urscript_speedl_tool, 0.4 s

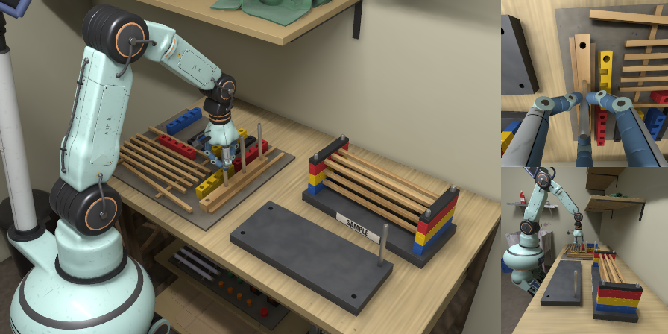R -112 913 1192, 0 100 0, -31 0 95, 8, tips 0 -12 145, 10 6 145, -10 6 145. Base. Camera 1033, -2 61 79, 100 4 0

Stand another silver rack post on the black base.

speedl(in_tool([-0.001, 0.000, -0.063, 0.00, 0.00, 0.00]), a=5)
rq_move(255)
set_thumb([0.000, 0.000, 0.000])
set_index([0.000, 0.000, 0.000])
set_middle([0.000, 0.000, 0.000])
set_base([0.000, 0.000, 0.000])
